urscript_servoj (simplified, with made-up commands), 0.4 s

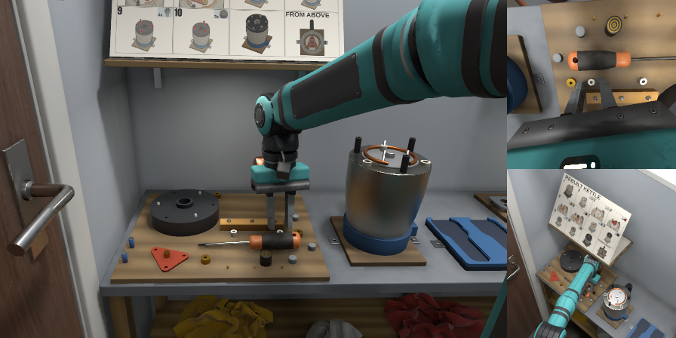R joints -37 -7 122 2 75 9, 418 282 44, -15 -8 -98, -47 88 0, 27. Base. Camera -226 185 451, 89 22 -41, 25 -97 3
servoj([-0.6541, -0.1178, 2.1235, 0.0279, 1.3068, 0.1573])
rq_move(193)
set_base([0.000, 0.000, 0.0000])

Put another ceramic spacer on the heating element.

servoj([-0.6527, -0.1088, 2.1426, 0.0279, 1.2782, 0.1552])
